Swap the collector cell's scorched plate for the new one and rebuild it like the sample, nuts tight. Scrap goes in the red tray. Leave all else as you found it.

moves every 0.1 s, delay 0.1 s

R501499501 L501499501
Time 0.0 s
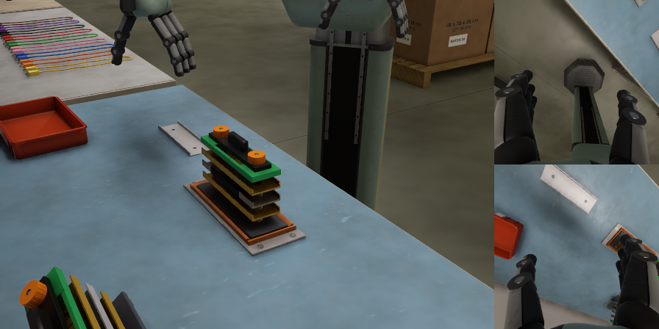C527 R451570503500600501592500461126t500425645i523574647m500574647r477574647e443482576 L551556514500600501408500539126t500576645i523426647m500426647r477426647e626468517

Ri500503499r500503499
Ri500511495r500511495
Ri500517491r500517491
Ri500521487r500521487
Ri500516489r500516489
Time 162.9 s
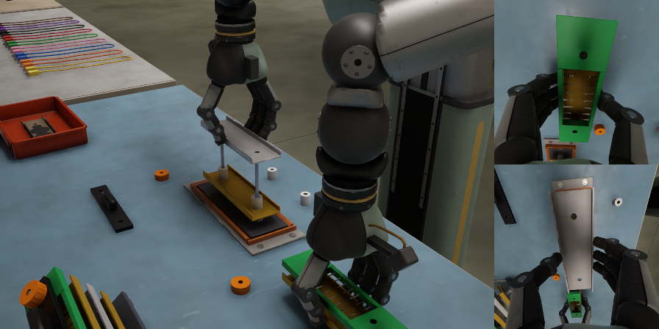C527 R492586455500600500587500549047t500469645i523533647m500533647r477533646e464487519 L524613384500600500413500451046t500534645i523470646m500470646r477470647e590508376

hold
hold
hold
R500508502
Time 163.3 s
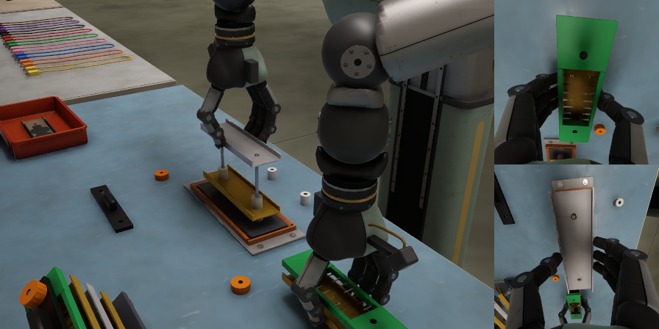C527 R492587455500600500587500549047t500469645i523533647m500533647r477533646e464488518 L524613384500600500413500451046t500534645i523470646m500470646r477470647e590508376

R500518502
R501523501
R501525501
R501525501
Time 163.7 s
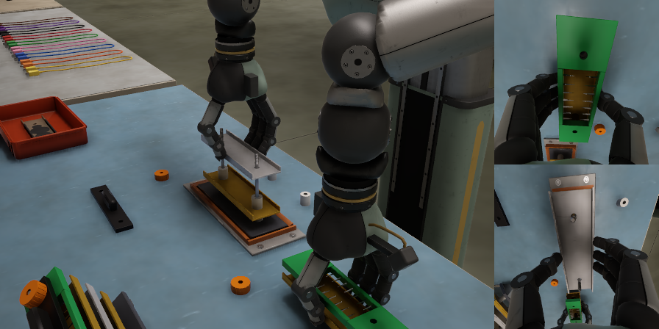C527 R492594455500600500587500549047t500469645i523533647m500533647r477533646e463492517 L524613384500600500413500451046t500534645i523470646m500470646r477470647e590508376

R501523501
R500515502
R500508502
R500503502
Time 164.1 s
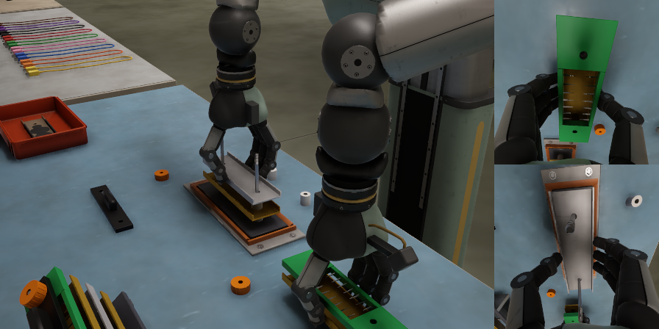C527 R492604455500600500587500549047t500469645i523533647m500533647r477533646e463498515 L524613384500600500413500451046t500534645i523470646m500470646r477470647e590508376

hold
hold
hold
R500500501t500510499i500496500m500494500r500496500
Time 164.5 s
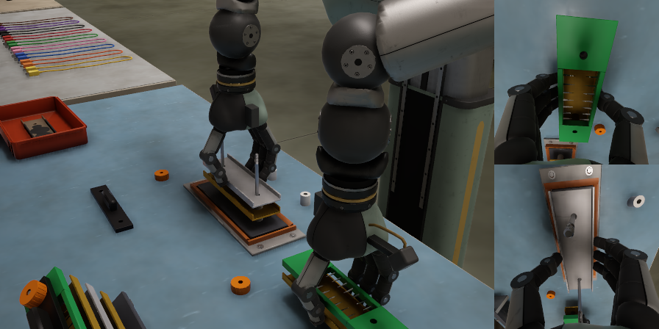C527 R492604455500600500587500549047t500469645i523533647m500533647r477533646e463499515 L524613384499600500413500451046t500534645i523470646m500470646r477470647e590508376

Rt500500503i500510503m500506503r500511503
Rt500477505i500536501m500518503r500537501
Rt500463502i500563486m500534501r500562486
Rt500461498i500550485m500534498r500549485
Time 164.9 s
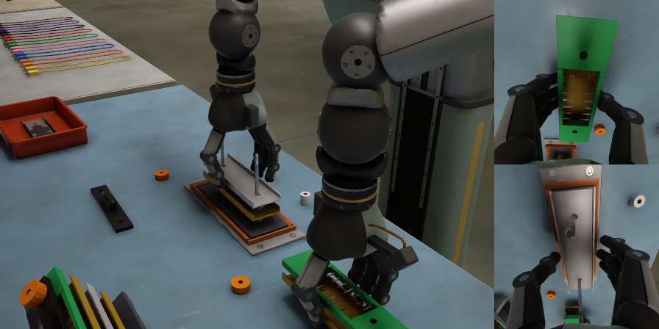C527 R492605455500600500587500549068t500459649i523555650m500544650r477556650e463499515 L524613384500600500413500451046t500534645i523470646m500470646r477470647e590508376

Rt500472495m500523496r500528486
Rt500487496i500512491r500513491
Rt500493497i500510492r500509493
Rt500495498r500507495
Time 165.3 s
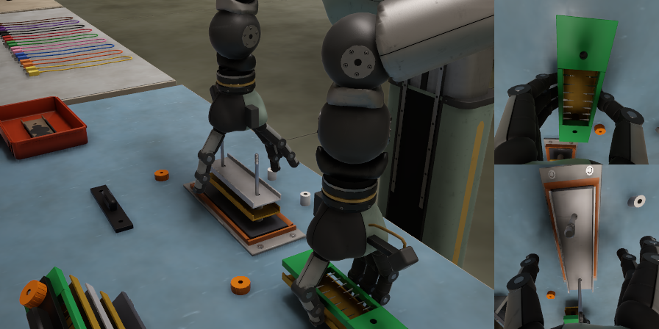C527 R492605455500600500587500549126t500428646i523597634m500573647r477597634e463499515 L524613384500600500413500451046t500534645i523470646m500470646r477470647e590508376

R500494502t500501499m500497500
R501485502t500506500m500493500e502487502
R505479502500501500500t500510500m500490500e503484502
R512480503500503500500t500511500m500490500
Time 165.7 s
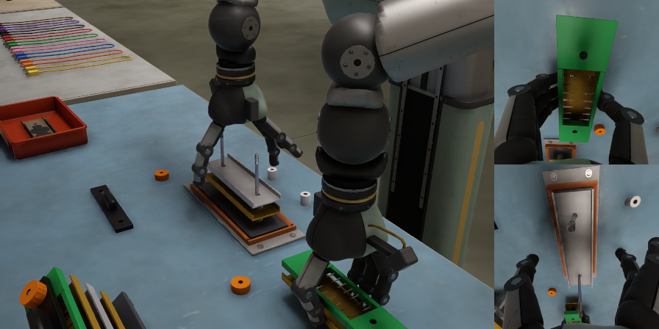C527 R492601455500600500587500549120t500430645i523602629m500568647r477602629e463497515 L524613384500600500413500451046t500534645i523470646m500470646r477470647e590508376

R518486504500505500500t500509500m500490500
R521493505500506500500t500507500m500490500
R523498505500506500500t500506500m500489500
R523500506500505500500t500506500m500489500
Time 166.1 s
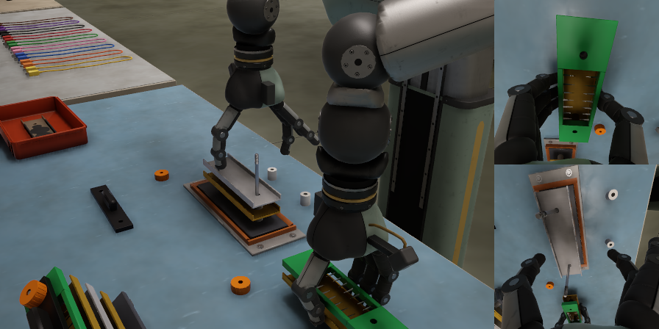C527 R500596457500600500591500542097t500440646i523602629m500555647r477602629e464493515 L524613384500600500413500451046t500534645i523470646m500470646r477470647e590508376

R523499505500506500500t500507499m500489500
R523499505500506499500t500507499m500488500
R523500505500506499500t500508500m500488500
R522500506500506500500t500508500m500488500
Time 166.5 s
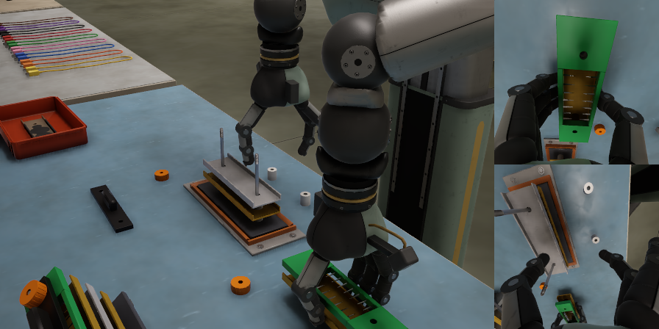C527 R510596458500600500594500534076t500448645i523602629m500542647r477602629e467495511 L524613384500600500413500451046t500534645i523470646m500470646r477470647e590508376

R522502505500505500500t500509500m500489500
R521507504500505500500t500509500m500489500
R516513504500504500500t500509500m500495500
R509517503500502500500t500509500m500494500
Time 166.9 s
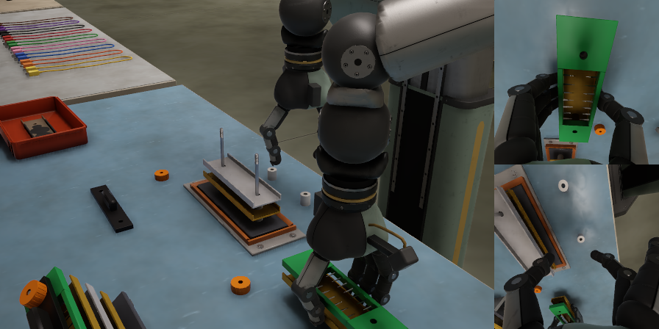C527 R519598460500600500596500526054t500457645i523602629m500528647r477602629e470497507 L524613384500600500413500451046t500534645i523470646m500470646r477470647e590508376

R505519502t500510500
R502519502t500511500
R500517502
R500516502t500504499i500499501m500493498
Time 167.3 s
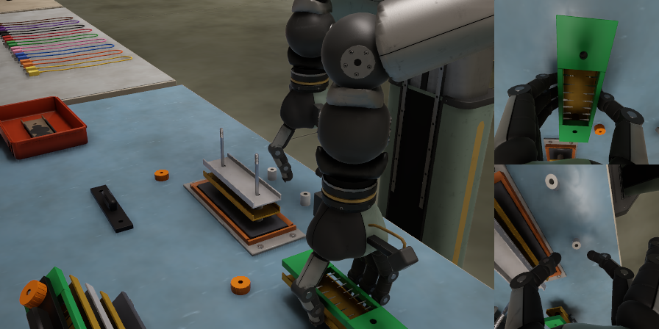C527 R521607460500600500597500525039t500467645i523602629m500524647r477602629e471503504 L524613384500600500413500451046t500534645i523470646m500470646r477470647e590508376

R501512501i500501500m500499500e502506497
R501505501t500504500m500501500e502500498
Rt500504499i500499500m500498499
Rt500508498i500496503m500489496r500497502
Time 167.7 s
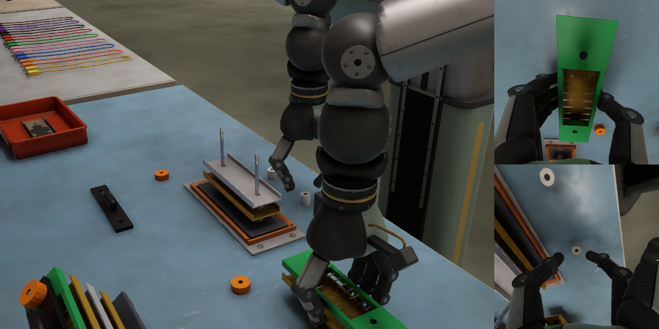C527 R521611460500600500597500525034t500471645i523602629m500523646r477602629e471506503 L524613384500600500413500451046t500534645i523470646m500470646r477470647e590508376

Rt500501500i500501499m500502500r500500499
R501504502t500503501m500502502r500501499
R501513502t500502501m500500502
R501516501t500504501m500497501
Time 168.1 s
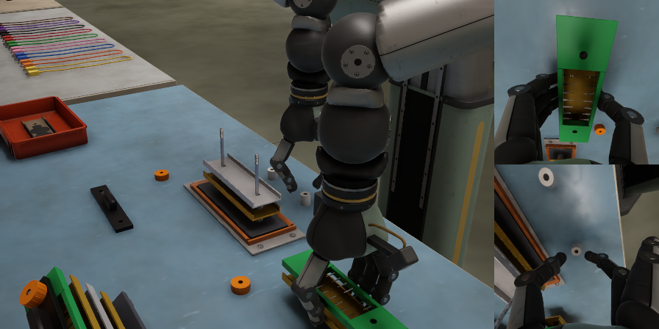C527 R521613460500600500597500525028t500475645i523599632m500521646r477602629e471506503 L524613384500600500413500451046t500534645i523470646m500470646r477470647e590508376

R501511501t500504500m500495500
R500506501499501500500t500505500m500495500
R500502502t500505500m500495500
Rt500505500m500495500
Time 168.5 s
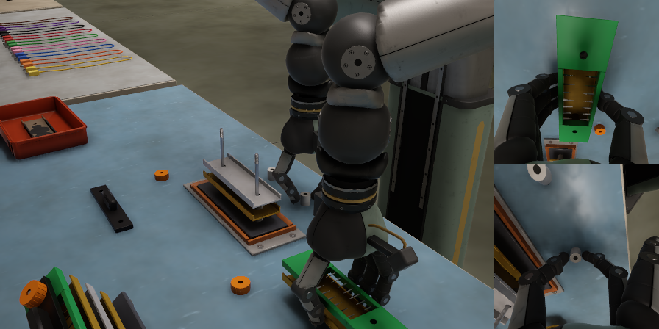C527 R521617460500600500597500525018t500480645i523600631m500515647r477602629e472510502 L524613384500600500413500451046t500534645i523470646m500470646r477470647e590508376

R500499501500500500500t500505500m500495500
Rt500501500m500497499
Rt500504498i500501499m500492496r500497502
Rt500507497i500497502m500488494r500494505
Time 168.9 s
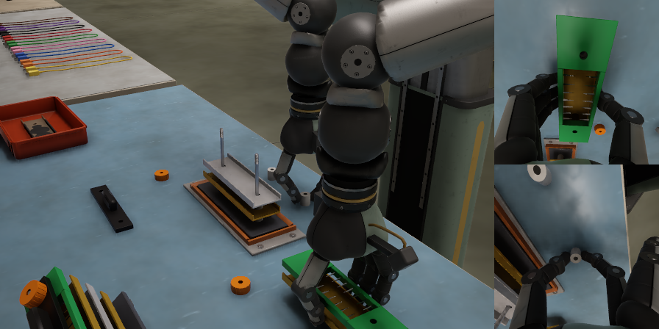C527 R521617460500600500597500525014t500482645i523600631m500513647r477602629e472510502 L524613384500600500413500451046t500534645i523470646m500470646r477470647e590508376

Rt500508496i500494505m500488494r500494505
Rt500509496i500493505m500488495r500494505
Rt500509497i500495503r500494505
R501494502i500496503r500493505
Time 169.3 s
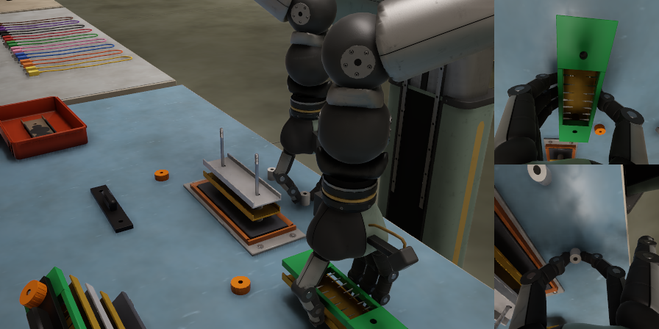C527 R521617460500600500597500525012t500483644i523592638m500512646r477595635e472510502 L524613384500600500413500451046t500534645i523470646m500470646r477470647e590508376

R501484502i500494504r500493504
R500471501t500508497i500494504r500494504
R500459501i500497502r500493504
R500450501i500499501r500493504
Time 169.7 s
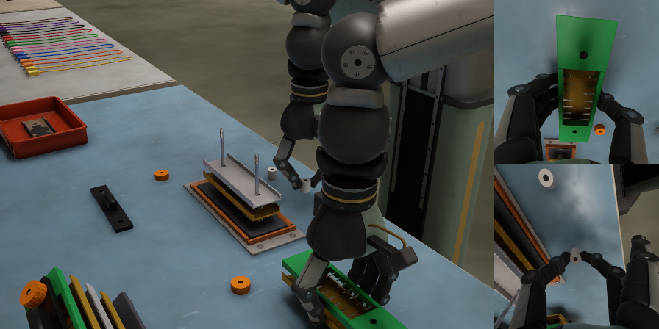C527 R521608460500600500597500525012t500483644i523586642m500512646r477588640e471506503 L524613384500600500413500451046t500534645i523470646m500470646r477470647e590508376

R500448501500502500500r500496502e503459510
R496450497500508500500i500501499r500497502e506455511
R489453492500516500500i500502499r500497501e505463512
R480464485501528500500e505472510
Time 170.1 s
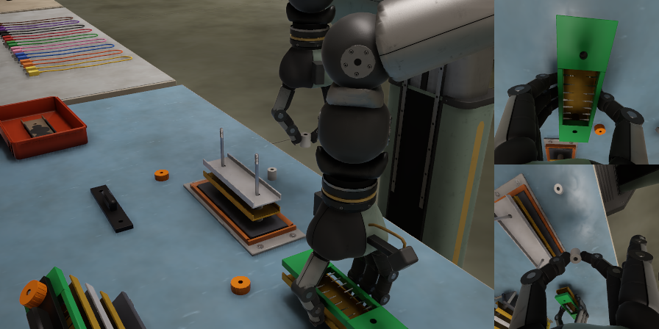C527 R520587459500600499599500516012t500483644i523586642m500512646r477582644e472489508 L524613384499600500413500451046t500534645i523470646m500470646r477470647e590508376

R471477477501541499500e503486505
R467489474500546499500r500498501e501498500
R467497475500545500500e504500496
R473500480500537500500e505502494
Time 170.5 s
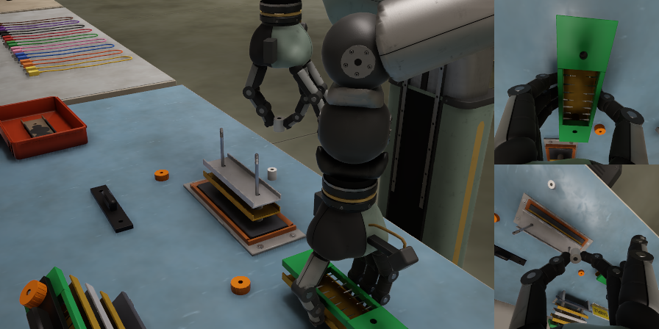C527 R507578449501600500591499458012t500483644i523587641m500512646r477579645e473482511 L524613384500600500413500451046t500534645i523470646m500470646r477470647e590508376

R481500485500527500500
R490500493500516500500
hold
R500499501499501501500
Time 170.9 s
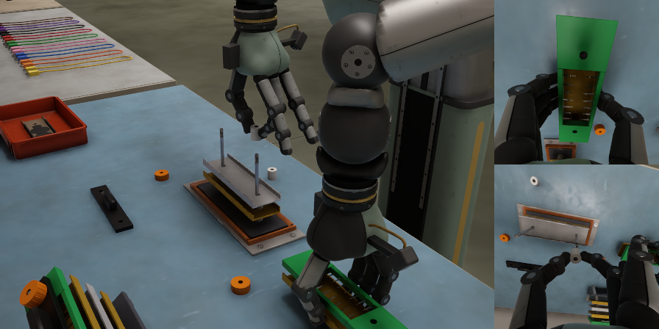C527 R500579443501600501570500428012t500483644i523587641m500512646r477578645e474483509 L524613384500600500413500451046t500534645i523470646m500470646r477470647e590508376

hold
hold
R500506501
R500512500
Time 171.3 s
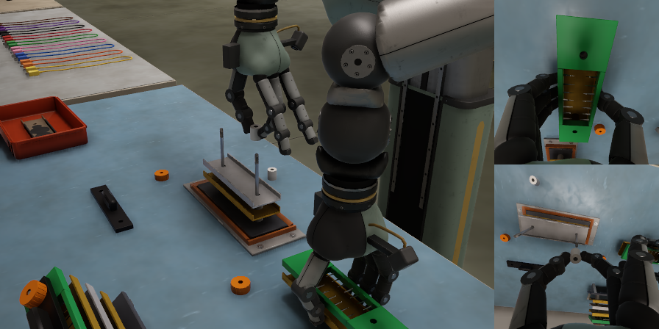C527 R500579442500600500570500428012t500483644i523587641m500512646r477578645e474483509 L524613384499600500413500451046t500534645i523470646m500470646r477470647e590508376

R501512500
R501510501
R501507501
R501505501
